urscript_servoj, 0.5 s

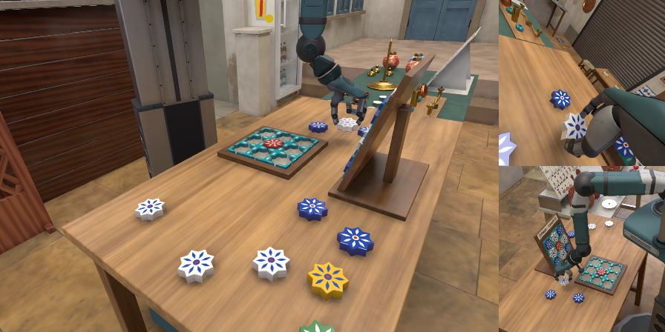R joints -49 79 102 -40 2, 367 380 67, 0 3 -100, 67 74 2, 29, tips 15 16 124, 16 76 125, 6 44 67. Torso joints 935. Base. Camera 954 -259 392, -77 41 -49, 48 87 -4
servoj([-0.8591, 1.3774, 1.7872, -0.6919, 0.0320])
rq_move(177)
set_thumb([0.015, 0.016, 0.124])
set_index([0.016, 0.076, 0.125])
set_middle([0.006, 0.044, 0.067])
set_torso([0.935])
set_base([0.000, 0.000, 0.0000])

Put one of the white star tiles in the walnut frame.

servoj([-0.8105, 1.4027, 2.0898, -1.0108, -0.0338])
rq_move(218)
set_thumb([0.016, 0.021, 0.124])
set_index([0.016, 0.070, 0.125])
set_middle([0.007, 0.044, 0.067])
set_base([0.000, 0.000, 0.0002])
